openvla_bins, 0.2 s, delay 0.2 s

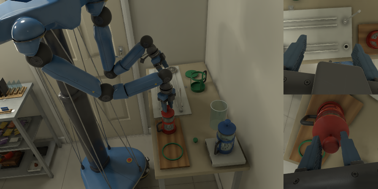R 148 76 1384, 12 77 63, 75 -48 45, 36. L 145 -149 1504, 52 69 50, -19 67 -72, 88. Base. Camera 1136, -12 -77 -63

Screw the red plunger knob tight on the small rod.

127 127 128 118 59 73 98 128 128 128 128 128 128 237 128 128 128
